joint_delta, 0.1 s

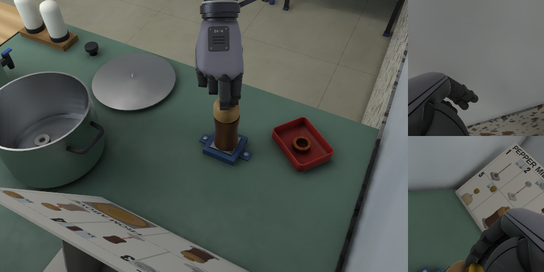R joints -6 -7 87 -44 -78 89, 374 -322 156, 1 1 -100, 15 -99 -1, 13, tips 15 30 124, 21 57 125, 5 59 125, -12 43 56, -28 40 51. L joints 35 -17 46 156 46 -164, 637 -18 204, 0 0 -100, -100 0 0, 96, tips 15 12 123, 26 -105 124, 5 -106 125, -16 -106 122, -40 -102 103. Torso joints 693. Base. Camera 411 -810 644, -11 62 -78, 99 15 -2

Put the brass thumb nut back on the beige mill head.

R577501419524342717487t503518494i499490497m500494498r500500500l500500500 L500500500501501500500 B500500500
